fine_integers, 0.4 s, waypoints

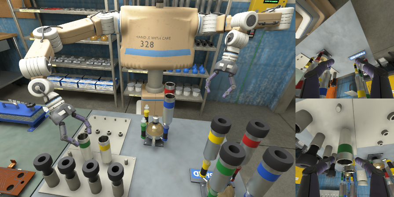R 492 -331 885, 24 52 -82, -91 42 0, 52, tips 0 -34 146, 0 35 147. L 343 249 1001, 27 -22 -94, 65 76 0, 54, tips 0 36 146, 0 -35 147. Base. Camera 950 -104 1357, -84 5 -54, 4 100 3
49187,-33106,88451,-13931,21829,4423,5243,0,-3442,14634,0,3461,14668,34272,24853,100069,9638,26313,-1679,5412,0,3556,14557,0,-3517,14653,0,0,0

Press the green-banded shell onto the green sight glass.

49195,-33185,87337,-13918,21838,4406,2564,0,-2509,14636,0,2669,14672,34266,24892,100063,9631,26304,-1702,5432,0,3626,14542,0,-3454,14615,20,-11,1
